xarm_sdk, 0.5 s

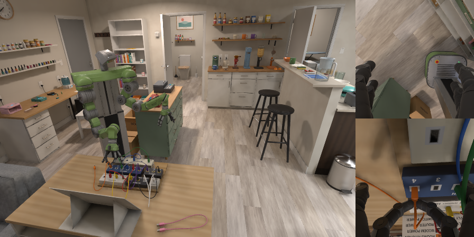R 513 -215 856, 32 -32 -89, 73 68 1, 126, tips 18 -84 143, 18 82 143, -18 9 145, -18 -9 144. L 361 386 945, 0 0 -100, 0 -100 0, 126, tips 18 74 147, 18 -74 147, -18 -74 147, -18 74 147. Base. Camera 1796 -487 1775, -74 52 -43, 59 81 -4
right.set_servo_cartesian([512.6, -214.7, 856.4, 179.2, 26.9, 132.6])
right.set_gripper_position(850)
right.move_thumb(18.2, -83.7, 142.7)
right.move_index(18.4, 81.9, 143.0)
right.move_middle(-18.4, 9.0, 144.6)
right.move_ring(-18.4, -8.8, 144.2)
left.set_servo_cartesian([360.8, 386.0, 944.9, 179.9, 0.0, 0.0])
left.set_gripper_position(850)
left.move_thumb(18.4, 74.0, 146.6)
left.move_index(18.4, -74.1, 146.5)
left.move_middle(-18.4, -74.1, 146.5)
left.move_ring(-18.4, 74.1, 146.5)
base.move(0.0, 0.0, 0.0)

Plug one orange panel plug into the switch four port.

right.set_servo_cartesian([511.7, -214.7, 854.0, 179.7, 25.4, 133.0])
right.set_gripper_position(847)
right.move_index(18.4, 82.1, 142.9)
right.move_middle(-18.4, -6.3, 138.1)
right.move_ring(-18.4, 6.9, 138.0)
left.set_servo_cartesian([363.0, 385.5, 944.5, 180.0, 0.0, 0.0])
base.move(0.0, 0.1, 0.0)
